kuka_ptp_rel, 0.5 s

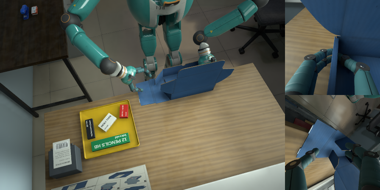R joints 45 63 -44 92 107 -63 -108, 459 -212 844, 2 64 -77, -64 60 48, 67, tips 0 -44 146, 12 41 147, -12 40 147. L joints 77 42 -99 107 12 -78 -157, 533 131 815, 79 11 -60, 10 -99 -5, 3, tips 0 17 143, 12 -3 145, -12 -3 146. Torso joints 481. Base. Camera 1038 -294 1774, -48 5 -88, 22 97 -6

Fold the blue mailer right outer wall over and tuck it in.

R: PTP_REL {A1 -4.06, A2 2.45, A3 0.98, A4 7.01, A5 5.33, A6 5.70, A7 11.61}
R: GRIP(65.9)
R: SET_thumb({thumb_x 0.0, thumb_y 1.0, thumb_z 0.2})
L: GRIP(0.0)
